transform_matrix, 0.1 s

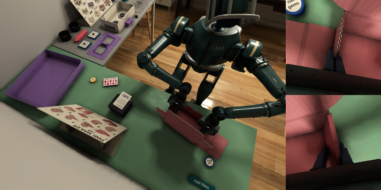R 476 -9 814, 46 -5 -89, -14 -99 -1, 32. L 506 206 800, 40 -5 -92, -14 -99 -1, 3. Base. Camera 849 40 1720, -38 -28 -88, -53 85 -4
right matrix: 0.880 -0.136 0.455 0.476 -0.126 -0.991 -0.051 -0.009 0.458 -0.012 -0.889 0.814; gripper: 0.032
left matrix: 0.908 -0.138 0.396 0.506 -0.130 -0.990 -0.047 0.206 0.399 -0.009 -0.917 0.800; gripper: 0.003
base: 0.000 0.000 0.000

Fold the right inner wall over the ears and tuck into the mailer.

right matrix: 0.883 -0.138 0.449 0.476 -0.128 -0.990 -0.052 -0.013 0.452 -0.012 -0.892 0.810; gripper: 0.029
left matrix: 0.903 -0.137 0.406 0.507 -0.130 -0.991 -0.045 0.205 0.409 -0.012 -0.913 0.797; gripper: 0.005
